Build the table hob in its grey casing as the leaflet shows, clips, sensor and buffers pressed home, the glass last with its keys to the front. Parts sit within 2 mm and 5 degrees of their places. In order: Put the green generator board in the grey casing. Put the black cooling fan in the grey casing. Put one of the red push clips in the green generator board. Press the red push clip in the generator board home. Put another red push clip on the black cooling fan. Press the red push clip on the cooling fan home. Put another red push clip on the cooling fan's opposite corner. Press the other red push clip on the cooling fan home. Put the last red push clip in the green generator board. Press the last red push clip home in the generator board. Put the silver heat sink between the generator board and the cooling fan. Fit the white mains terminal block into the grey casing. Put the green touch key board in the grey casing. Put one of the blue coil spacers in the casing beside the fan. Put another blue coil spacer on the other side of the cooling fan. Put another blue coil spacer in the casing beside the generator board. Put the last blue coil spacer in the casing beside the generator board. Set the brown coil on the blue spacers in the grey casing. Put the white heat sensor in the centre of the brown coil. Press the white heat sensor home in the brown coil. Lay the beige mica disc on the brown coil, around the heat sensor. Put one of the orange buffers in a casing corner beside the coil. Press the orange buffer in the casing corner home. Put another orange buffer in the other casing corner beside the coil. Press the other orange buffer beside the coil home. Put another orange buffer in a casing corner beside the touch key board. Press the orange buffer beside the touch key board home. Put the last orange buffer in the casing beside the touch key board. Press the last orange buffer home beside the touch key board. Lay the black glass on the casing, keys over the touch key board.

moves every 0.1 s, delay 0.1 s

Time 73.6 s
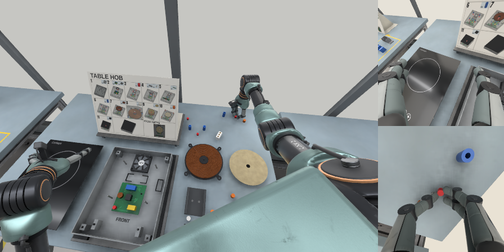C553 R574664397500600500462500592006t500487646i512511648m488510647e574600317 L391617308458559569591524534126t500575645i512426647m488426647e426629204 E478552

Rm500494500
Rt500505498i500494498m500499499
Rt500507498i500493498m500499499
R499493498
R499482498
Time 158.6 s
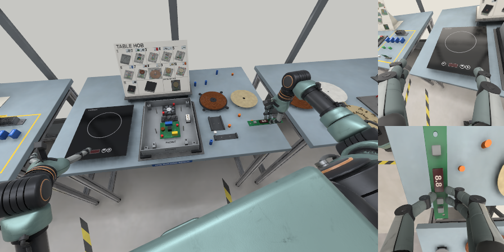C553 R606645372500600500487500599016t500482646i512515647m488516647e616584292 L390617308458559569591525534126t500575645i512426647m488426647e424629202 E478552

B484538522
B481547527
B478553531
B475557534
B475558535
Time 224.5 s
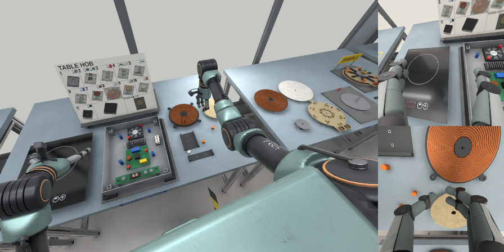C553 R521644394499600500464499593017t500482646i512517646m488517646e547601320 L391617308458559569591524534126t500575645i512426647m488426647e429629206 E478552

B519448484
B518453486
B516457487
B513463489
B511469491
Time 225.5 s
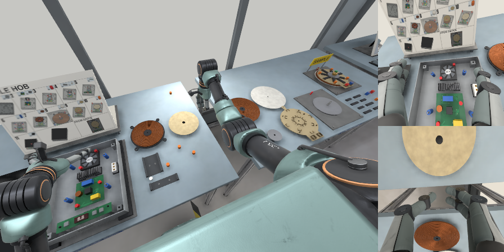C553 R521645393499600500464500593017t500482646i512517646m488517646e543601317 L391617308458559569591524534126t500575645i512426647m488426647e426629203 E478552

hold
hold
hold
R494501497t500497500i500503500m500503500 L506503508496507498500t500497500i500503500m500503500
R485501493500501500500t500489500i500511500m500511500 L511508516492514496500t500489500i500511500m500511500
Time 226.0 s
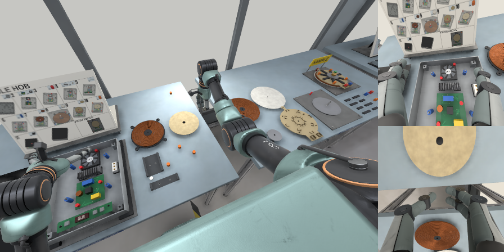C553 R521644394499600500464499593017t500482646i512517646m488517646e543601318 L392618309459560569591524533126t500575645i512426647m488426647e425629205 E478552

R477502490t500481500i500519500m500519500 L513513523488519494500t500488500i500512500m500512500
R473502489500502501500t500475500i500525500m500525500 L516516528485523494500t500489500i500511500m500511500
R470503488499502501500t500479500i500521500m500521500 L518515530484524495500t500492500i500511500m500511500
R469504487499502501500 L521515531483525497500t500494500i500511500m500511500
R467504486 L521515531483525499500t500495500i500511500m500511500
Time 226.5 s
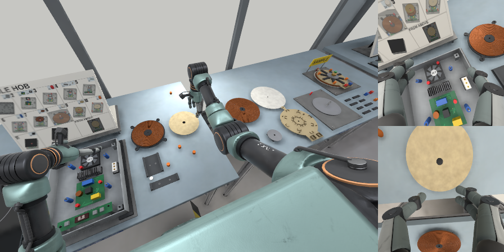C553 R507646388498600500467500594069t500456646i512542647m488542647e535602315 L401626323492579561598518490100t500560646i512443647m488443647e424627229 E478552

R466504484500502501500 L521515532483525500500t500494500i500509500m500509500
R465503484499502501500 L520515531483525501500t500493500i500504500m500504500
R464503485499502501500 L521516532483526503500t500492500i500503500m500503500
R464503486500502501500 L522517532484526505500t500499500i500503500m500503500
R465504485500502501500 L522517532485525507500t500486500i500516499m500516499
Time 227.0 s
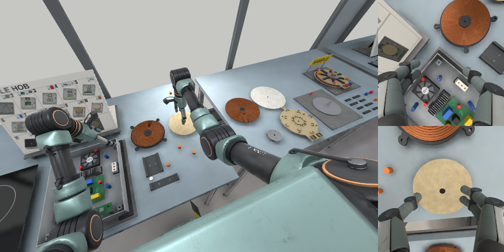C553 R487649381497600499470500595076t500452646i512546646m488546647e523601310 L413636340513595530580508441081t500551646i512452647m488452647e433615259 E478552

R471504487500502501500 L521517529486522507500t500498500i500501500m500501500
R476505489 L519517525488520508500t500491500i500505500m500505500
R478506490500501501500 L516522520491518507500t500503499i500493500m500493500
R481508491500501501500 L511530513494512505500
R486511493 L506531507497506503500
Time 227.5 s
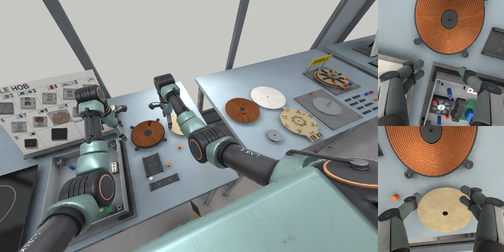C553 R472653375495600498473500596076t500452646i512546646m488546647e515598307 L422647354507600503551499414070t500544646i512457647m488457647e438599275 E478552

R493513495 L502526502
R498511497 L500518499
L500507498
hold
hold
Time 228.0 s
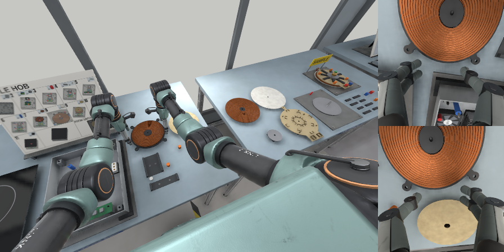C553 R469658374495600498473500596076t500452646i512546646m488546647e515598306 L423658355505600501548499412075t500547645i512454647m488454647e438598276 E478552

hold
R501499499
hold
R502499499
hold
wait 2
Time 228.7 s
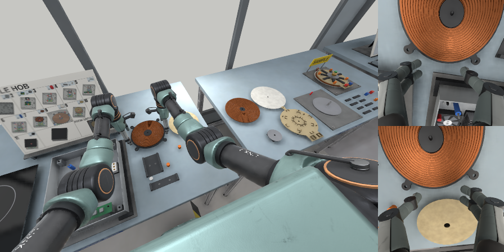C553 R470658374495600498473500596076t500452646i512546646m488546647e515598307 L423658355505600502548499412075t500547645i512454647m488454647e438598276 E478552

R501506498499501500500 L501505498
R500512498 L501512498500501501500
R500514498 L501515497
R500512498 L501513498501500500500
R499508497 L502508499501500500500
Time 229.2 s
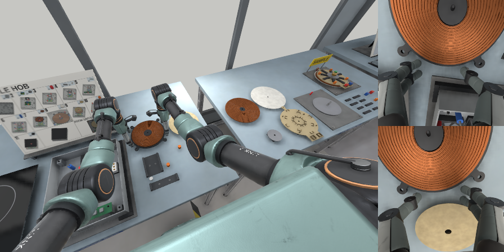C553 R470664373495600497474501597076t500452646i512546646m488546647e515597307 L423664355505600502548499412075t500547645i512454647m488454647e438599275 E478552

R497502497 L504502499
R496499496m500501500 L505498500
R496499496 L505499500
R497499496 L504499501
R497499497 L504499500
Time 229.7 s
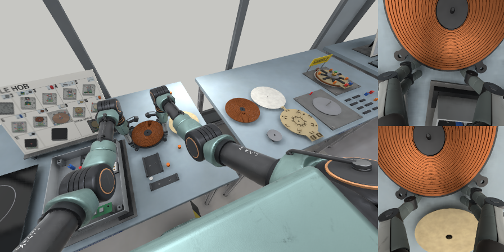C553 R468665373495600498474501597077t500452646i512546646m488546646e514597308 L425665356504600502548500412076t500547645i512454647m488454647e439598276 E478552

R497499497 L504498500
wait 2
Rt500502500i500498500m500498500 Lt500497500i500502500m500502500
Rt500506500i500495500m500495500 Lt500493500i500505500m500505500
Rt500509500i500493500m500493500 Lt500491500i500507500m500507500
hold
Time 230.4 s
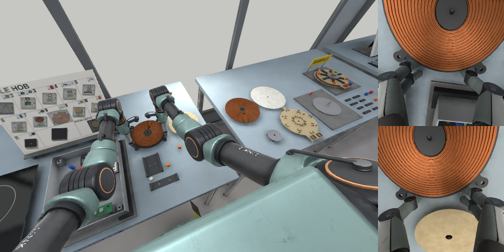C553 R467665373496600498474501597074t500454646i512546646m488544646e514596308 L425665356504600502548500412072t500545645i512453647m488457646e439598276 E478552

R498497496t500508499i500492500m500494500 L504497499t500492500i500508500m500505500
R498494496t500506499m500497500 L504494499t500495500i500507500m500501500
R497490497t500503500i500494500m500499500 L504490500t500497500i500506500m500499500
R497486497t500501500m500502500 L504485500t500499500i500505500m500498500
R498481496i500495500 L504481499m500497500
